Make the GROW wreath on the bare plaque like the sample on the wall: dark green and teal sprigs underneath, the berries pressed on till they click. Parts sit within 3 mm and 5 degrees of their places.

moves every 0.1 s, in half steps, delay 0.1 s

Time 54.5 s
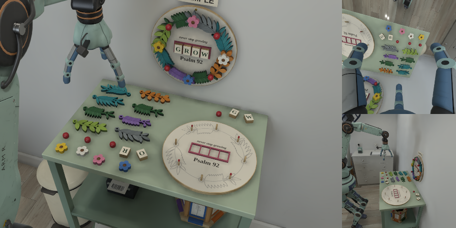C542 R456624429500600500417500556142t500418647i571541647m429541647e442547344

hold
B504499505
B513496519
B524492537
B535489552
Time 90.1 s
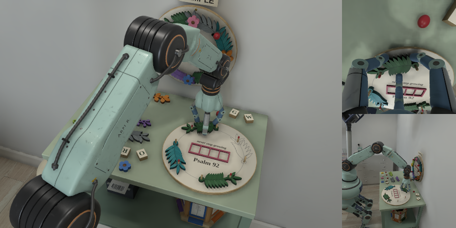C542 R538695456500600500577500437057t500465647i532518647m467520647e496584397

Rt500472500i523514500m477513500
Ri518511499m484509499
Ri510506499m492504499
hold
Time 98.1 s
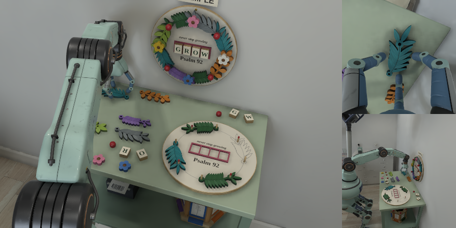C542 R454698503500600500549500587065t500459647i535520646m465520646e455609420

hold
hold
Rt500506500i495497500m505497500
Rt500501500i499499500m501499500
Rt500505499i494497499m506496499
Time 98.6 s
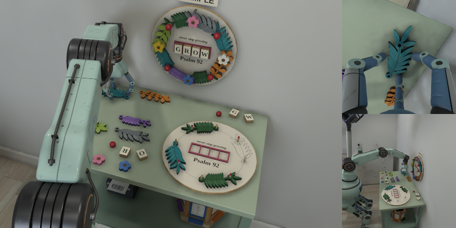C542 R454699503500600500550500587063t500461647i534520646m466520646e455609420

Rt500508498i490494498m510494498
Rt500509498i489494497m511494497
Rt500508499i491495498m509495498
Rt500508499i491495498m509495498
Ri492495498
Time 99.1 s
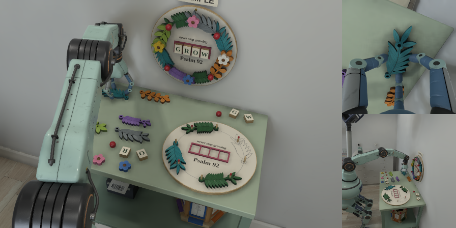C542 R454699503500600500550500587052t500465646i529517645m471517645e455609420

hold
R502502501
R502498501
R503486499
R505472496500502500500
R527464481500508500500
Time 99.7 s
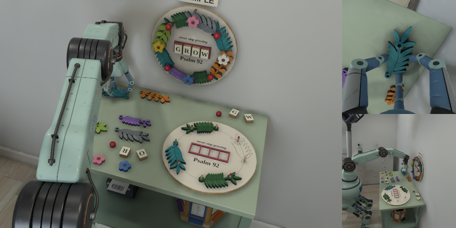C542 R455697503500600500550500587052t500465646i529517645m471517646e456609420

R555464464500516500500
R573468452500522500500
R581476445500524500500
R587482443500524500500
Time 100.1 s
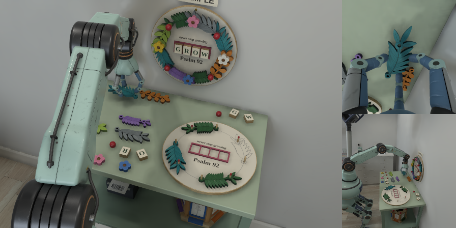C542 R467690494500600500561500580052t500465646i529517645m471517646e461596415

R587484443500526500500
R585486442500526500500
R585488442498526499500
R585490442498524499500
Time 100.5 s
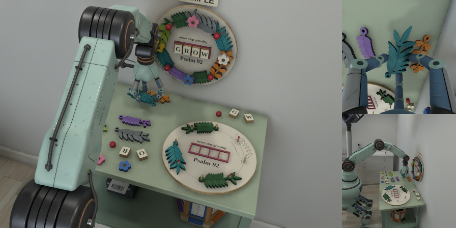C542 R487686482500600501575499566052t500465646i529517645m471517646e470583407

R587492443498524499500i492496498m508494497
R587494443500526500500
R585494442500526500500
R587494443498526499500
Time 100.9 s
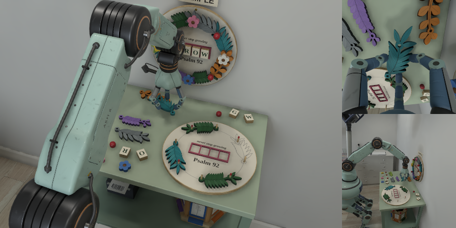C542 R506685469500600501587500550052t500465646i529517646m471517646e478577400

R586494445498524499500
R588496441500526500500
R588496441500526500500
R585498442498524499500
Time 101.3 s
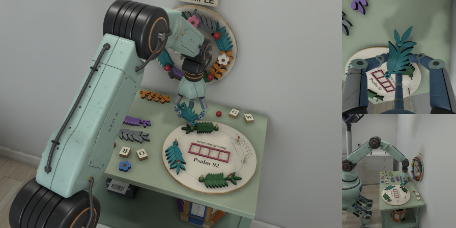C542 R525684457500600501595500532052t500465646i529517646m471517646e487574394

R587498443498526499500
R587500443500526500500
R585502442500524500500
R585502442498524499500
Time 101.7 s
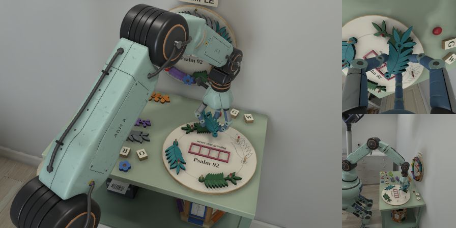C542 R545684444499600500599501513052t500465646i529517646m471517646e495574389

R587504443498526499500
R580508446501524498500
R569512454501520498500
R548516467498514499500
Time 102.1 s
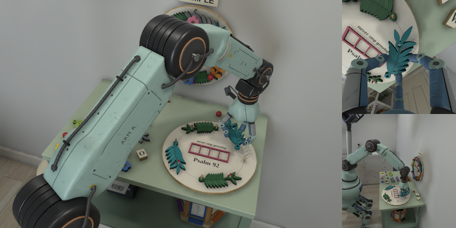C542 R563685432500600501600500495052t500465646i529517646m471517646e505577384

R528518483498508499500
R510512494
Ri493495499m508494498
R498500499
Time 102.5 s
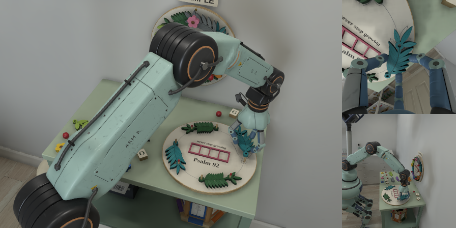C542 R568688429500600500599500489052t500465646i529517646m471517646e509581383

hold
hold
R502502501500498500500
R503504502500494500500
